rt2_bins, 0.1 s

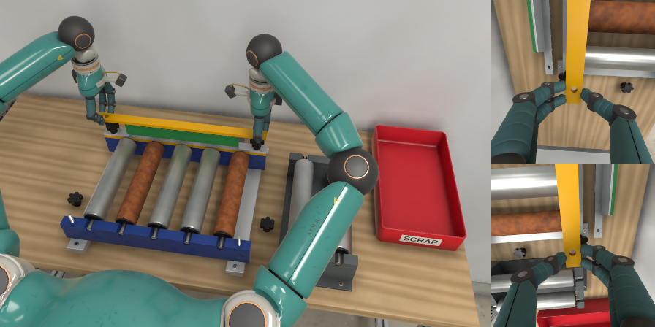R 569 -180 160, 4 1 -100, 100 -1 4, 18, tips 0 -18 145, 12 17 146, -12 17 146. L 570 215 160, 3 0 -100, -100 0 -3, 18, tips 0 19 145, 12 -17 146, -12 -17 146. Base. Camera -211 -262 920, 66 10 -74, 15 -99 1

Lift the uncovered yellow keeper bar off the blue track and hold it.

0 128 129 128 128 128 128 248 128 128 128 128 128 128 128 128 128 128 128 127 128 128 128 248 128 128 128 128 128 128 128 128 128 128 128 128
